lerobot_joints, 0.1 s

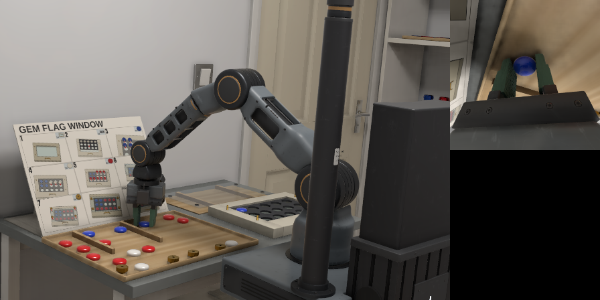R joints -13 46 86 0 48 60, 571 119 20, 0 0 -100, -73 -68 0, 31. Torso joints 471. Base. Camera -876 1197 561, 72 -67 -18, -67 -74 7
{"j1.pos": -13.1, "j2.pos": 46.1, "j3.pos": 85.9, "j4.pos": 0.1, "j5.pos": 48.0, "j6.pos": 60.3, "grip.pos": 33, "t1.pos": 470.9, "forward.pos": 0.0, "left.pos": 0.0, "turn_left.pos": 0.0}

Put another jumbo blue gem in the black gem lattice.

{"j1.pos": -13.1, "j2.pos": 45.0, "j3.pos": 86.1, "j4.pos": 0.1, "j5.pos": 48.9, "j6.pos": 60.3, "grip.pos": 28, "t1.pos": 471.0, "forward.pos": -0.1, "left.pos": 0.0, "turn_left.pos": 0.0}
